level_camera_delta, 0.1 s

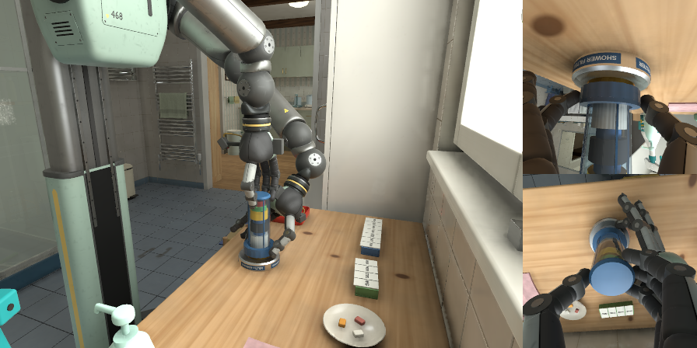R -8 227 662, 1 100 1, 37 -1 93, 44, tips 0 -29 143, 23 22 145, 0 33 146, -23 23 145. L -2 342 668, -54 71 -46, 65 0 -76, 69, tips 0 45 145, 23 -88 141, 0 -42 147, -23 -82 144. Base. Camera 385, 0 25 97, 100 0 0

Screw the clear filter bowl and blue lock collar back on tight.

R497510500499500501485t500536484i500485496m500474493r500484495 L499501500500481500502t500504500i500502502m500499500r500499500 B500500500
